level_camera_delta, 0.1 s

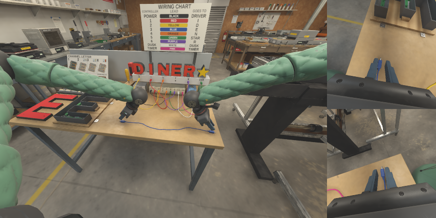R 273 460 419, 63 76 -16, -25 0 -97, 21. L -256 460 503, -63 77 11, 16 0 99, 21. Base. Head 8 38. Camera 1372, 0 62 78, 100 0 0

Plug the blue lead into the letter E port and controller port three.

R501506500500504501500 L500510499500499500500 B500500500
